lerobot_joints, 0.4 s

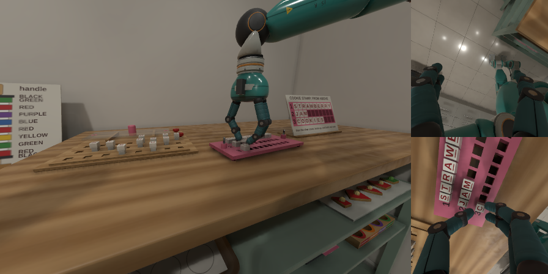R joints 97 119 -78 136 -78 75 38, 327 -383 51, -1 0 -100, -100 -3 1, 19, tips 0 -19 145, 12 17 146, -12 18 147. L joints 44 107 27 124 -48 115 -32, 289 332 258, 0 0 -100, 0 -100 0, 126, tips 0 75 145, 12 -74 147, -12 -74 147. Torso joints 398. Base. Head -46 14. Camera 163 -67 134, 68 -70 -24, -72 -70 0
{"right_j1.pos": 97.4, "right_j2.pos": 119.1, "right_j3.pos": -78.4, "right_j4.pos": 135.8, "right_j5.pos": -78.4, "right_j6.pos": 74.6, "right_j7.pos": 37.6, "right_grip.pos": 15, "right_thumb_x.pos": 0.0, "right_thumb_y.pos": -18.6, "right_thumb_z.pos": 145.0, "right_index_x.pos": 11.5, "right_index_y.pos": 16.9, "right_index_z.pos": 146.2, "right_middle_x.pos": -11.5, "right_middle_y.pos": 17.9, "right_middle_z.pos": 146.5, "left_j1.pos": 43.7, "left_j2.pos": 107.0, "left_j3.pos": 27.4, "left_j4.pos": 124.2, "left_j5.pos": -48.3, "left_j6.pos": 114.7, "left_j7.pos": -32.4, "left_grip.pos": 100, "left_thumb_x.pos": 0.0, "left_thumb_y.pos": 75.1, "left_thumb_z.pos": 145.4, "left_index_x.pos": 11.5, "left_index_y.pos": -74.1, "left_index_z.pos": 146.5, "left_middle_x.pos": -11.5, "left_middle_y.pos": -74.1, "left_middle_z.pos": 146.5, "t1.pos": 397.9, "forward.pos": 0.0, "left.pos": 0.0, "turn_left.pos": 0.0, "pan.pos": -45.8, "tilt.pos": 14.0}

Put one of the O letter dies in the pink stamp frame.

{"right_j1.pos": 100.2, "right_j2.pos": 103.3, "right_j3.pos": -72.0, "right_j4.pos": 126.1, "right_j5.pos": -77.1, "right_j6.pos": 82.7, "right_j7.pos": 48.3, "right_grip.pos": 19, "right_thumb_x.pos": 0.0, "right_thumb_y.pos": -21.3, "right_thumb_z.pos": 145.8, "right_index_x.pos": 11.5, "right_index_y.pos": 19.6, "right_index_z.pos": 147.0, "right_middle_x.pos": -11.5, "right_middle_y.pos": 19.8, "right_middle_z.pos": 146.5, "left_j1.pos": 43.7, "left_j2.pos": 106.9, "left_j3.pos": 27.4, "left_j4.pos": 124.2, "left_j5.pos": -48.3, "left_j6.pos": 114.7, "left_j7.pos": -32.3, "left_grip.pos": 100, "left_thumb_x.pos": 0.0, "left_thumb_y.pos": 75.1, "left_thumb_z.pos": 145.4, "left_index_x.pos": 11.5, "left_index_y.pos": -74.1, "left_index_z.pos": 146.5, "left_middle_x.pos": -11.5, "left_middle_y.pos": -74.1, "left_middle_z.pos": 146.5, "t1.pos": 397.9, "forward.pos": 0.0, "left.pos": 0.0, "turn_left.pos": 0.0, "pan.pos": -45.8, "tilt.pos": 14.0}
